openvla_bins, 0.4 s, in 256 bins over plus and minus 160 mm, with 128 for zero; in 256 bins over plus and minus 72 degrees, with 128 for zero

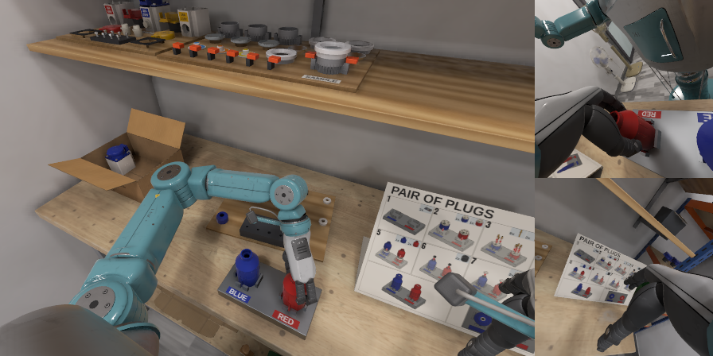R 267 170 304, 1 66 75, 80 -46 39, 96, tips 15 -12 123, 21 106 124, 4 106 125. L 64 245 587, 0 76 65, -32 -61 72, 51, tips 16 -13 124, 21 -79 125, 4 -79 126. Base. Camera 668, 0 -76 -65

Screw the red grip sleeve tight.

128 128 128 128 128 128 255 128 128 128 128 128 128 128 128 128 128 127 129 127 183 175 132 128 137 129 128 122 129 128 123 129 128 128 128
